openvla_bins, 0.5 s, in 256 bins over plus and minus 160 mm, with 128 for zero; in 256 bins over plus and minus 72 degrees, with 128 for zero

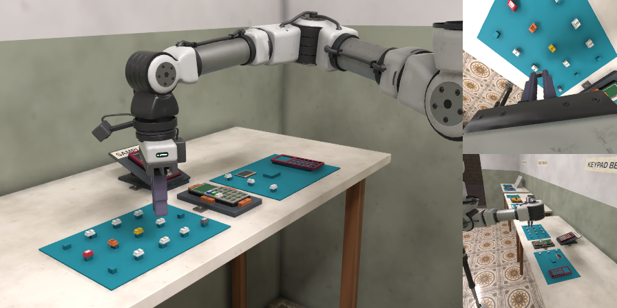R -120 88 810, 1 96 29, -29 -28 92, 12. Base. Camera 386, -1 -96 -29

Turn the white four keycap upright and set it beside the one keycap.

184 104 210 129 194 148 24 128 128 128
